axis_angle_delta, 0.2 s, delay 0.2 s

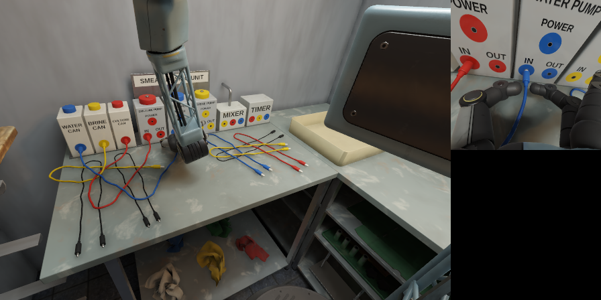R 828 -12 844, 87 -31 -38, -28 -95 13, 13, tips 0 -20 158, 30 125 157, 0 17 160, -30 125 156. Camera 119 391 1332, 59 -58 -56, -67 -74 7

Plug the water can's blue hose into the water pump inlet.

position: 0.0 0.0 0.0; rotation: -0.46 -0.89 0.01 0.5; gripper: 0.9; thumb: 0.0 0.4 0.0; index: 0.0 0.0 0.0; middle: 0.0 -0.4 0.0; ring: 0.0 0.0 0.0
